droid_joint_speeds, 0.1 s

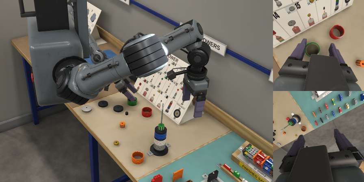R joints -34 136 45 112 -75 34 147, 445 -295 428, 0 0 -100, 0 -100 0, 94. L joints 63 78 -121 117 9 -24 74, 408 325 70, 63 -25 -74, -37 -93 0, 72. Torso joints 519. Base. Camera -47 -1212 1160, 24 80 -55, 96 -27 3

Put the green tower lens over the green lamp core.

[0.00, 0.00, 0.00, 0.00, 0.00, 0.00, 0.00, 0.00, -0.06, -0.05, -0.01, -0.17, 0.07, 0.12, 0.00, 0.23, 0.000, 0.000, 0.000, 0.00]
